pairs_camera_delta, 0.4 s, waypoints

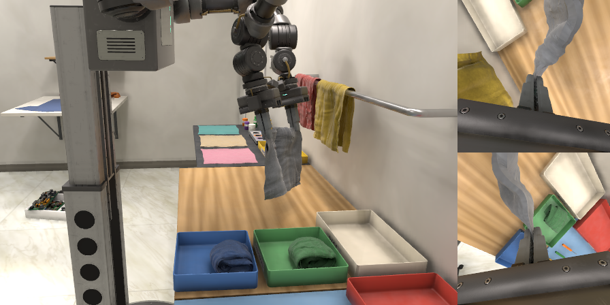R 108 -49 1072, 24 96 10, 85 -16 -49, 3. L 210 -79 1218, 19 98 5, -78 12 61, 3. Base. Camera 537, 1 -96 -28

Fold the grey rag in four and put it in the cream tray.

R: position x=-1 y=+8 z=-5 rotation rx=+1.3 ry=+9.8 rz=+1.0 grip=-3 | L: position x=+9 y=-1 z=-7 rotation rx=+2.1 ry=+1.8 rz=-3.0 grip=-3 | base forward=+0 left=+0 turn_left=+0.0
